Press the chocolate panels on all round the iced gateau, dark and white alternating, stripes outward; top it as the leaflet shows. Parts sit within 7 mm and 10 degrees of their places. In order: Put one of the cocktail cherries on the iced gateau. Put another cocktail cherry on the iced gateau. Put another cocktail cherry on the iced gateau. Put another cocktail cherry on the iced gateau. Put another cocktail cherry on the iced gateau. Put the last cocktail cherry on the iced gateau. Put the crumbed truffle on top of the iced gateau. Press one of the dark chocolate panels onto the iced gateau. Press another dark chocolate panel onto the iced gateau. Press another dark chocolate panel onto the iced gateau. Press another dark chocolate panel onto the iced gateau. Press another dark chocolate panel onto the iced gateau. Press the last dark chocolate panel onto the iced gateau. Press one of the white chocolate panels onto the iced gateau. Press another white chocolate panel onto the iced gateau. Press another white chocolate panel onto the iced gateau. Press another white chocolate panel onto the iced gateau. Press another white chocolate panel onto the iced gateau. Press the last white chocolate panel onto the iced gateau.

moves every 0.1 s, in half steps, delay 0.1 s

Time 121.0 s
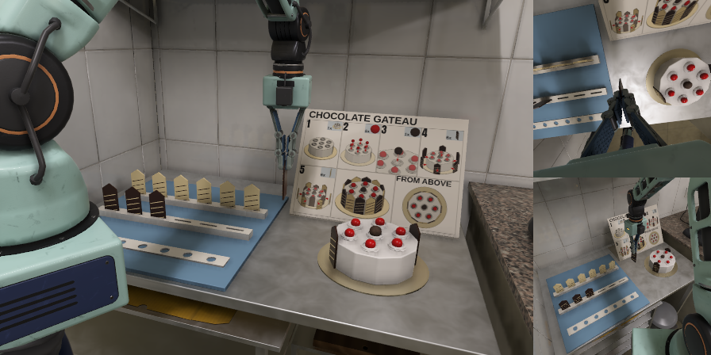C519 R515565456500600499596500472003e476449393

R614500483500578498500
R593508485500564498500
R564512489500546498500
R532510494500524498500
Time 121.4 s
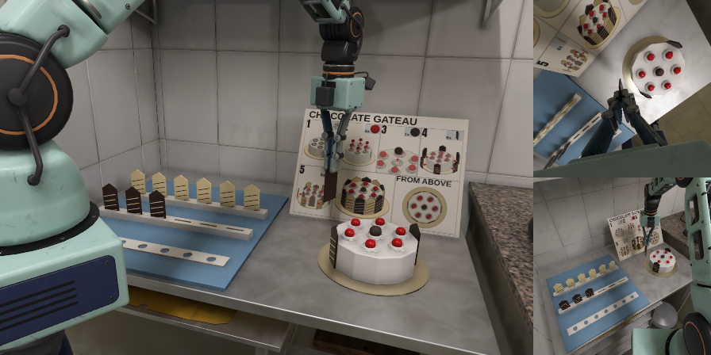C519 R539566453500600499566499425003e484457396

hold
R500500500500500498500
hold
R500504500
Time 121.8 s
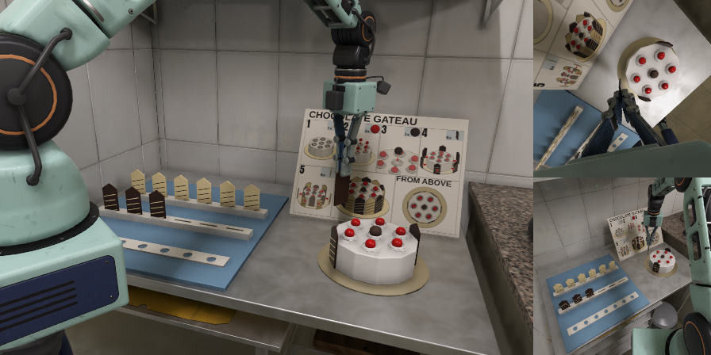C519 R543567452501600499557499418003e486459397

R502530498
R503560497498500500500
R505580495
R505584497
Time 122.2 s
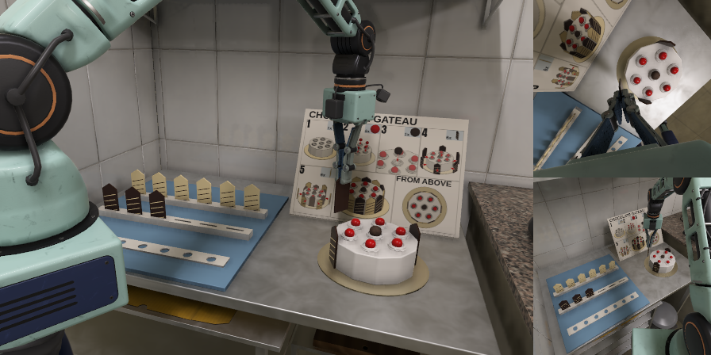C519 R543573451501600498557498418003e487462398

R503574495
R503556495
R503532495
R503512497
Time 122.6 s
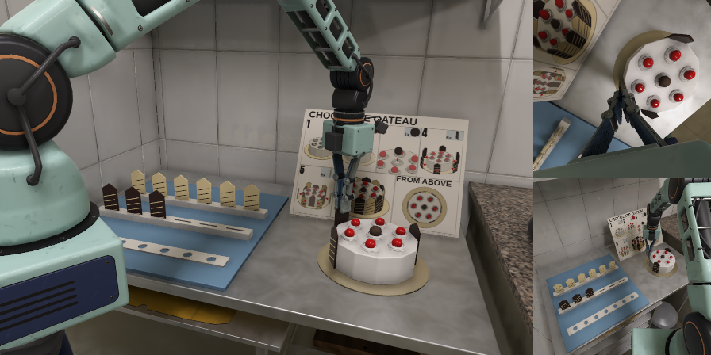C519 R544590450501600498557498418003e491470402

R504504493
R506502493
R506500493500500502500
R503500495
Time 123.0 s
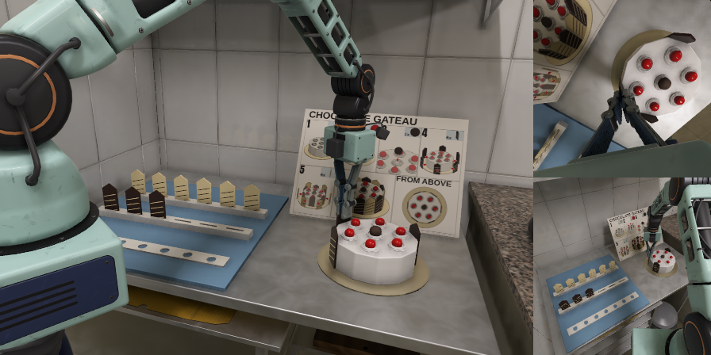C519 R545591449501600498557498418003e492470401

hold
R503500497
hold
hold
hold
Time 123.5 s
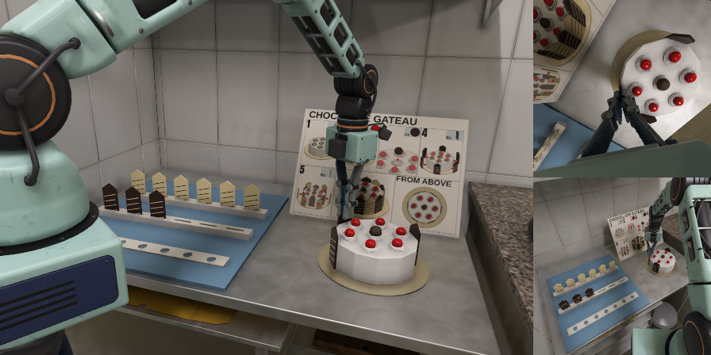C519 R545591448500600499558499418003e492470401

hold
hold
R500500498500500500510
R500500498500500500506
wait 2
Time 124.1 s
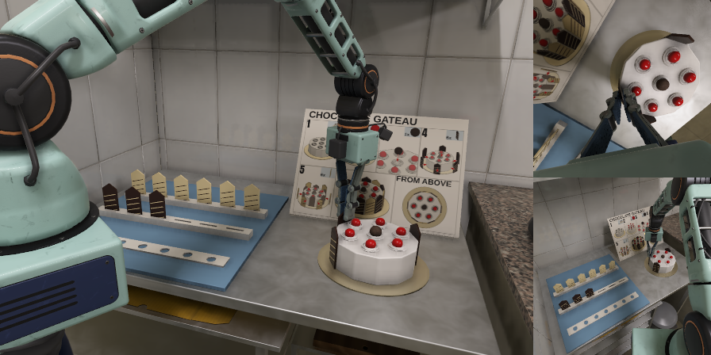C519 R546591448500600499558499418013e493470400

hold
hold
R498468502
R487442505500502500500
